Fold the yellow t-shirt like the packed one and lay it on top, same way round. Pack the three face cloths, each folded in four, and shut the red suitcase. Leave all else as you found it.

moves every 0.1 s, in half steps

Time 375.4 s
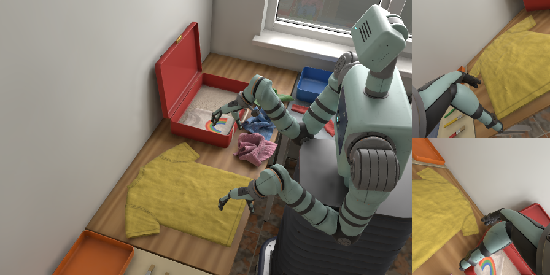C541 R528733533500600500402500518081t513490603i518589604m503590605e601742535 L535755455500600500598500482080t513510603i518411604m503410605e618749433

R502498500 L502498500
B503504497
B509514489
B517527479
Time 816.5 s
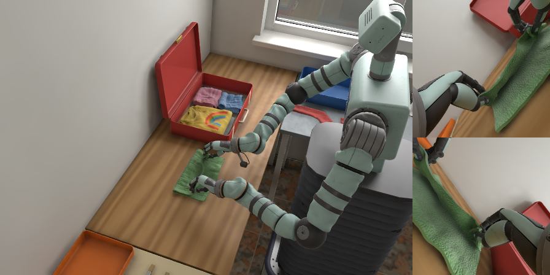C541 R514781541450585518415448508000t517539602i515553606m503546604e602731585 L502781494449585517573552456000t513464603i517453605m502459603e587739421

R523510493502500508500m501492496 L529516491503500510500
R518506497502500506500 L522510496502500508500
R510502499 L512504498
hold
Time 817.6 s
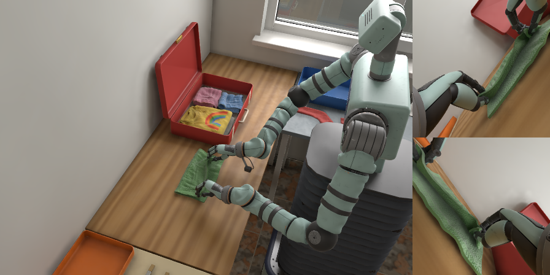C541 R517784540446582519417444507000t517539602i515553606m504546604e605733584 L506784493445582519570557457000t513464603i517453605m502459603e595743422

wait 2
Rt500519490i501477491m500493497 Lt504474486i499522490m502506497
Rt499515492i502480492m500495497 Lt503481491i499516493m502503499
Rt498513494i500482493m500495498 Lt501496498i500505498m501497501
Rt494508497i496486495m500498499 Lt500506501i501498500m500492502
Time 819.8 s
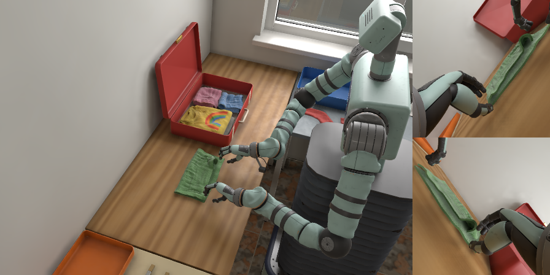C541 R531781537446582519417444507025t513521604i518558605m503558605e613738589 L516781488445582519570557457025t512479604i518441605m503442605e603741416

R518494497e507504502 L511494497
hold
hold
Rt500499500m500501500 L502496501
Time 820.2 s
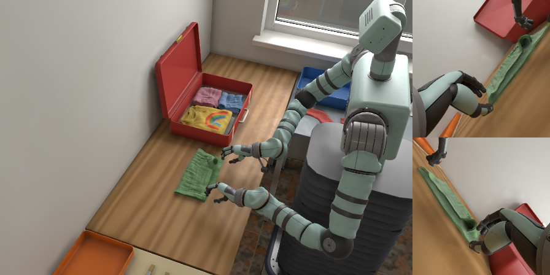C541 R533781537446582519417444507025t513521604i518558605m503558605e614739589 L517781488445582519570557457025t512480604i518441605m503442605e604741415

R498496499499502502500i500501500 L503492497
R493492496497502505500t500497500i500502500m500503500 L504486493499502498500
R487490491495502506500i500502500 L505480490501502496500
R482490489494502508500t500497500i500503500m500503500 L507476488501502496500
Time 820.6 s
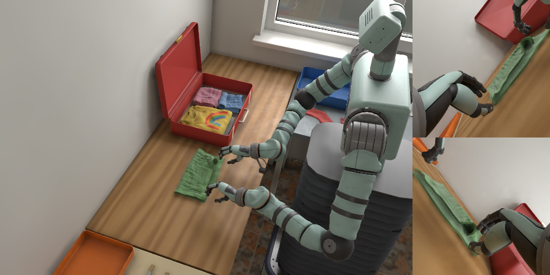C541 R530780535444581518419442510030t513518604i518560605m503561605e613739587 L518778486447583519571555456025t512480604i518441605m503442605e603739412

R481490491494502508500t500497500m500502500 L507476483499504496500
R483492493492504509500t500497500i500503500m500502500 L507474483
R484494494492504509500t500497500m500502500 L506474486499502496500
R484494496494502508500i500502500m500502500 L506476484499502496500
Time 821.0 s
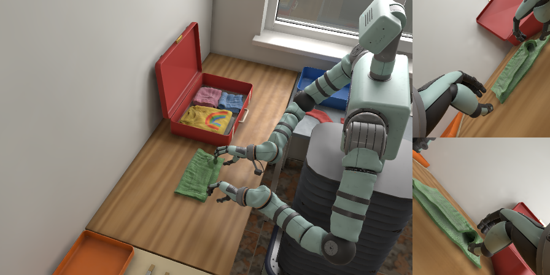C541 R525779534439578515423437515035t512515604i518563605m503563605e611739583 L519773482450585520572553454025t512480604i518441605m503442605e601733406

R485496498496502507500t500498500i500502500m500502500 L505476482499504496500
R485498500497504505500 L506474484501504496500
R487500500499504504500 L506476484501502496500
R487502500501504504500t500499500m500501500 L503476482499502496500
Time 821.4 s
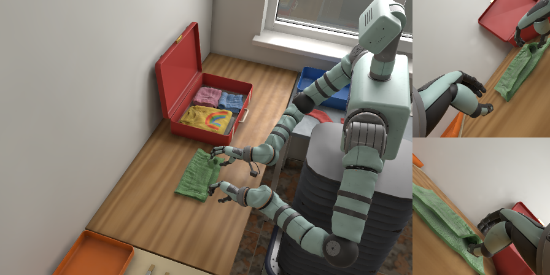C541 R522779533437576516426435518038t512514604i518565605m503565605e610738580 L520769478454586521572550453025t512480604i518441605m503442605e599726400

R488504502501504502500 L503474482499504496500
R488502502501504502500 L503474482499504496500
R485500507501504504500 L503476482498504494500
R483498507 L501476483498504494500
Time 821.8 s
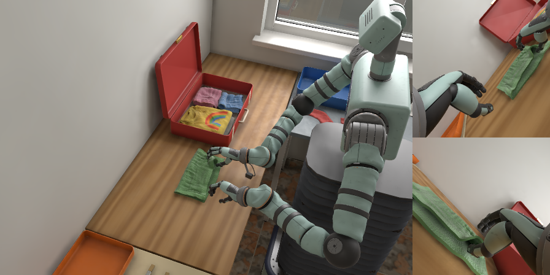C541 R518780534436574518428433519039t512513604i518565605m503566605e608738576 L520764474458588521573547450025t512480604i518441605m503442605e596718395

R482498510 L501476481499502496500
R483498512e483486499 L501476481501502496500
R487498512500496500500 L499476482500504494500
R492498515500492500500 L496478480498504494500
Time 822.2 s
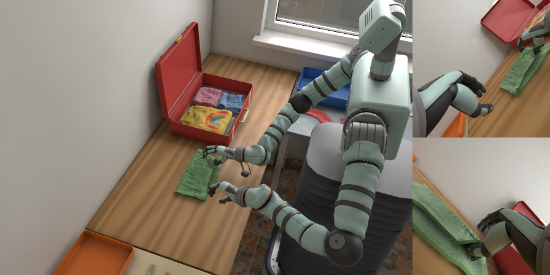C541 R514781536435574517428433518039t512513604i518565605m503566605e605735576 L520760470462590522573544448025t512480604i518441605m503442605e594708391

R498494520500488500500 L496480480498504494500
R504492526498484501500 L496480478498504494500
R508494527498480501500 L494480479498504494500
R512496526500478500500 L494480481500504494500
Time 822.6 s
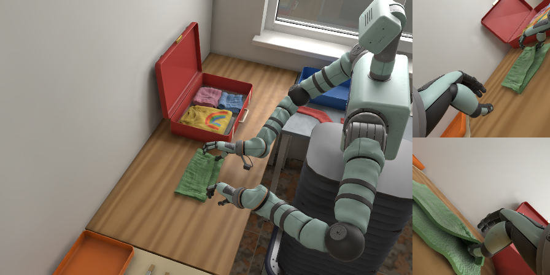C541 R515780541434574508426433509039t512513604i518565605m503566605e605733586 L518756465467592522574540445025t512480604i518441605m503442605e591698388

R511496522500480500500 L495484485500504494500
R509496516500486500500 L498488488
R507496508500492500500 L500492494
hold
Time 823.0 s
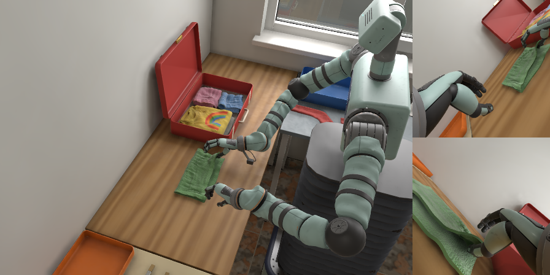C541 R516780543433574502426433502039t512513604i518565605m503566605e606731594 L518754463469592523574538444025t512480604i518441605m503442605e590692387

hold
hold
R502498501t500502500i500499500m500499500 L502496501
R505500503t501508499i500495499m500497499
R507502502t500504500i500496500m500495500
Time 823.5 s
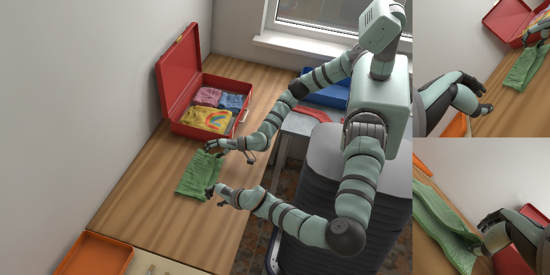C541 R516780544433574502426433502033t513517604i518562605m503564605e606731594 L517754463469592523574538444025t512480604i518441605m503442605e590692387

R506500500t501508499i500495499m500497499
R506500500t500500501i500500501m500499501
R506500500t500503500i500497500m500496500
R507500502i500497501
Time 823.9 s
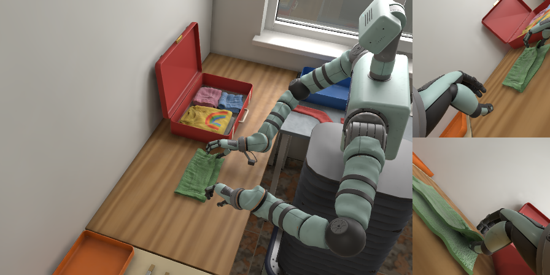C541 R517781543433574502426433502027t513520604i518560605m503560605e607732594 L517754463469592523574538444025t512480604i518441605m503442605e590692387

R507500502t500504500i500496500m500495500
R506500500i500496500m500495500
R506500500t500503500i500495500m500495500
R506500500t500503500i500495500m500495500
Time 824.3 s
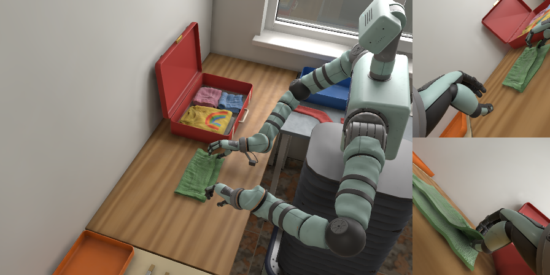C541 R518782543433574502426433502018t513524604i518554605m503554605e607732595 L517754463469592523574538444025t512480604i518441605m503442605e590692387

R506502500t499503500i500495500m500495500
R506502500t499503500i500495500m500495500
Rt500504500i500496500m500496500
R504498501t500504500
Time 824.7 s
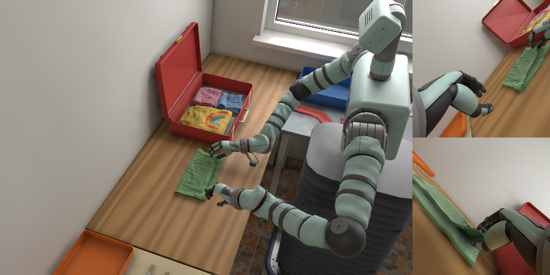C541 R519783543433574502426433502009t513527604i518549605m503549605e608733594 L517754463469592523574538444025t512480604i518441605m503442605e590692387

Rt500504500i500496500m500496500
R502498501t500504500i500495500m500495500e494496500
Rt500504500i500494500m500495500
Rt500504500i500494499m500495500
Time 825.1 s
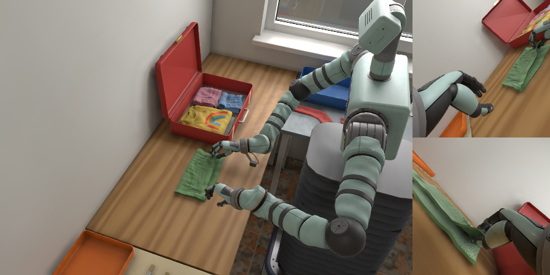C541 R519783543433574502426433502002t513530605i518545606m503544606e607732595 L517754463469592523574538444025t512480604i518441605m503442605e590692387

R502496501t500506500i500493499m500494500
Ri500493498m500494499
Rt501515495i499490496m501494497
Rt503529488i497481492m501489494
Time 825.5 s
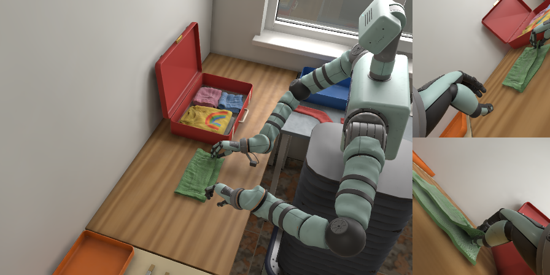C541 R519783543433574502426433502000t513530606i518543606m504543607e607732595 L517754463469592523574538444025t512480604i518441605m503442605e590692387

Rt505538480i496476487m501486492
hold
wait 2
R504496501
R508496500499500498500
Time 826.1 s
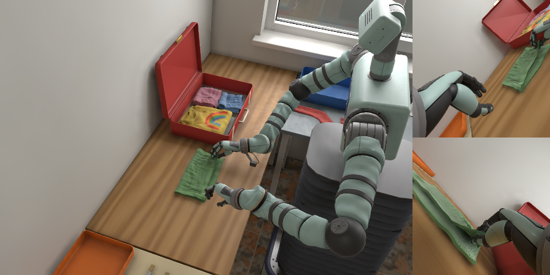C541 R520783543433574502426433502000t513530606i518542605m504542607e608732595 L517754463469592523574538444025t512480604i518441605m503442605e590692387

R511496497499500496500
R513496496499500496500
R516496497501500496500
R516498497501500496500
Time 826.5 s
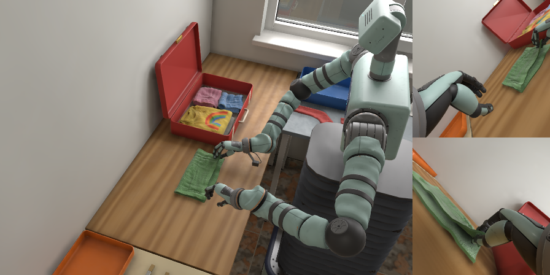C541 R522783542436577502423436502000t513530606i518542605m504542607e609733596 L517754463469592523574538444025t512480604i518441605m503442605e590692387

R514498498501500496500
R512500498499500496500
R511500497
R510498497499500498500
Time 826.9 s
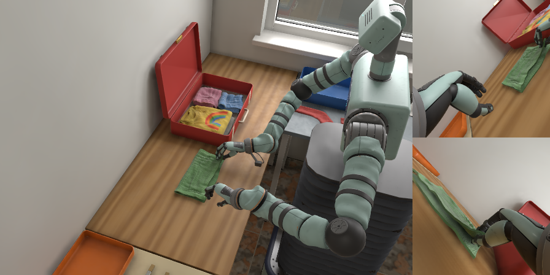C541 R525783542438578501422438502000t513530606i518542605m504542607e610733597 L517754463469592523574538444025t512480604i518441605m503442605e590692387

hold
R502498501
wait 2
R501496502t504537481
Rt503530486i497483491m500490493
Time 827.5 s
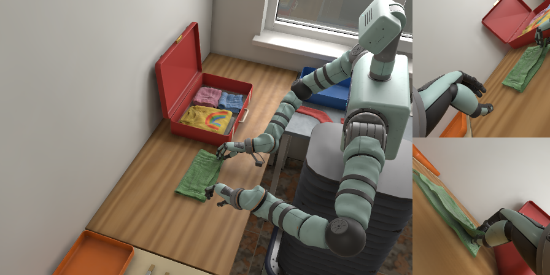C541 R525783542438579501421438502000t513530606i518542605m504542607e610733597 L517754463469592523574538444025t512480604i518441605m503442605e590692387

R499496502t501513495i499498498m499501497
R499496502t500506498i499501499m500501498
R499494502t500499499i499507500m501507499
R501492502t500501499i499503499m501503499
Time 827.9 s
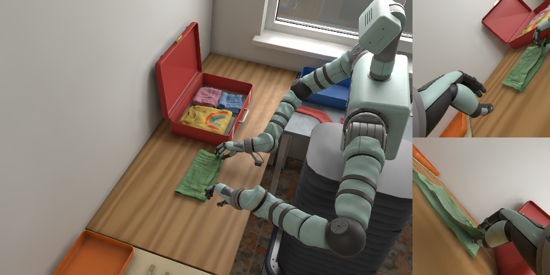C541 R524783542438579501421438502003t512531605i518547605m503547605e610733597 L517754463469592523574538444025t512480604i518441605m503442605e590692387

Rt501495499i500508499m501509499
R502494501t500498500i500503500m500503500
R505492503t500493500i500507500m500506500
R511492507t500496500i500503500m500502500
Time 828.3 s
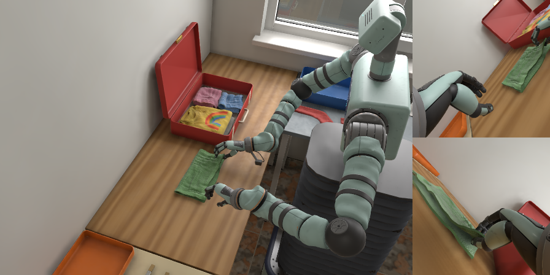C541 R525782542438579501421438502013t513527604i517553605m504553605e610733597 L517754463469592523574538444025t512480604i518441605m503442605e590692387

R523490514t500491500i500508500m500508500e507494523
R533488519501498498500t500497500i500502500m500502500e512490534
R532484515500492494500t500493500i500506500m500507500
R524478510501486489500t500498500i500502500m500502500
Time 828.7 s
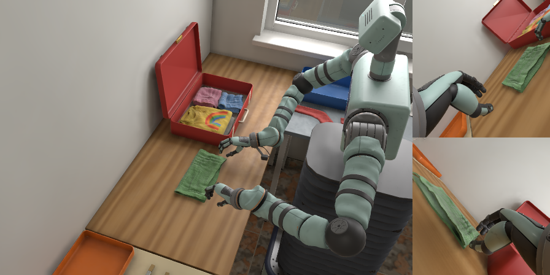C541 R531779545441581499419441499025t512520604i517558605m504558605e612731604 L518754463469592523574538444025t512480604i518441605m503442605e590692387

R509470502502478485500t500494500i500506500m500506500
R496462495501474483500t500498500i500502500m500502500
R493460490501472483500t500494500i500505500m500505500
R492464488503472482500t500497500i500502500m500502500
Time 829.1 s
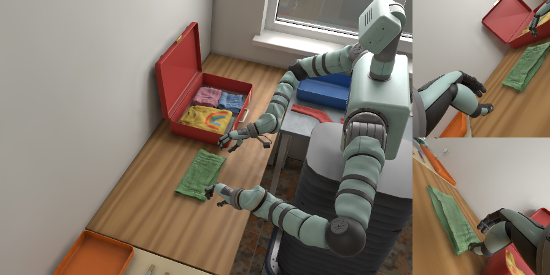C541 R531772543453588490414452481034t512516604i518563605m504563605e607720612 L517754463469592523574538444025t512480604i518441605m503442605e590692387

R490474486504472484500t500495500i500505500m500505500e453430512
R488484487506470486500t500498500i500502500m500502500
R483490484507470488500t500496500i500504500m500504500
R480492481507470488500i500502500m500502500
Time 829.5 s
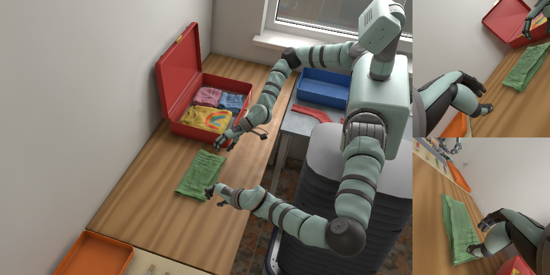C541 R527770540465593485417462460042t512512604i518567605m504567605e597706613 L517754463469592523574538444025t512480604i518441605m503442605e590692387

R477492478507470488500t500496500i500504500m500503500
R474492476507470489500i500502500
R472494477509468489500t501497500i500503500m500503500
R472494477509470487500
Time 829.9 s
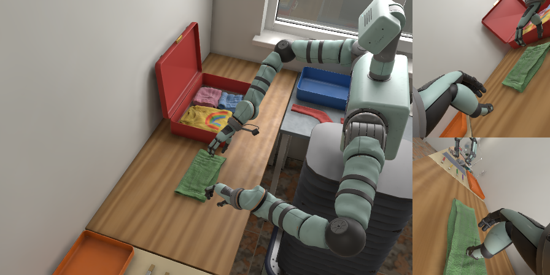C541 R521770534477596484426473439048t513509604i518570605m504570605e587693605 L517754463469592523574538444025t512480604i518441605m503442605e590692387

R472494475507470488500t500497500i500503500m500503500
R474494475507470489500t500498500
R475494474508470491500t500497500i500503500m500503500
R478498475510472491500
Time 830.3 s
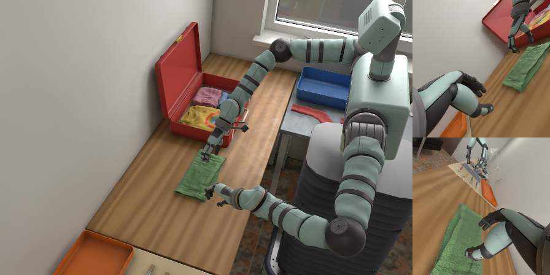C541 R515769529489598486440482422054t513506605i518573605m504572605e579684589 L517754463469592523574538444025t512480604i518441605m503442605e590692387

R480504475510472491500t500498500i500502500m500502500
R482510474510472493500t500498500i500502500m500502500
R484514475509476495500t500498500
R484520480510480497500
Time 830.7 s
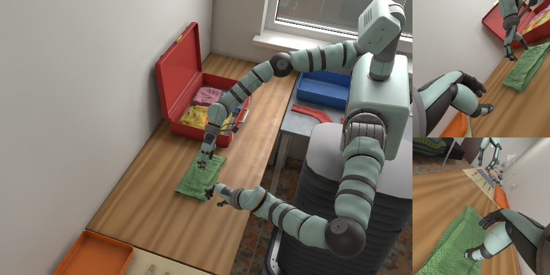C541 R511773523496600492457492410058t513504605i518575605m504574605e577689571 L517754463469592523574538444025t512480604i518441605m503442605e590692387

R489514484508484498500i500501500m500501500
R499500490504492499500t500499500e527566450
hold
hold
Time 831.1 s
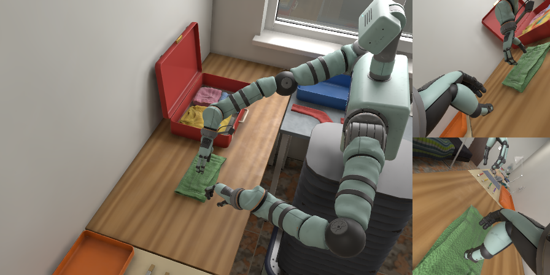C541 R510774521498600495462495408059t513503605i518575605m504575605e582702560 L518754462469592523574538444025t512480604i518441605m503442605e590692387

hold
hold
hold
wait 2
R509496502 B501500500
